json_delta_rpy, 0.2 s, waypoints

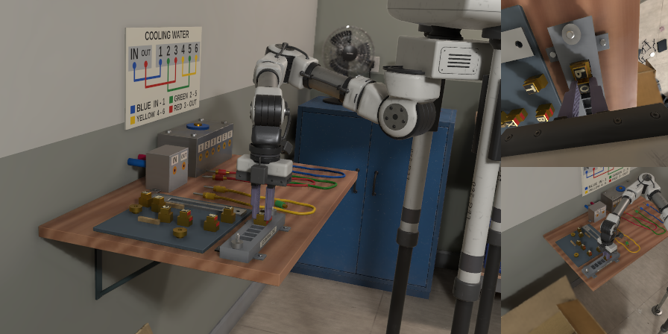R 587 91 48, -1 0 -100, -87 49 0, 17. Base. Camera 847 1292 470, -18 -95 -25, -98 17 6

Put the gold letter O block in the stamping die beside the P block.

{"arm": {"position": {"x": 0.0, "y": 0.0, "z": -1.1}, "rotation": {"roll": 0.0, "pitch": 0.3, "yaw": 0.0}, "grip": 0.27}, "base": {"forward": -0.1, "left": 0.0, "turn_left": 0.0}}
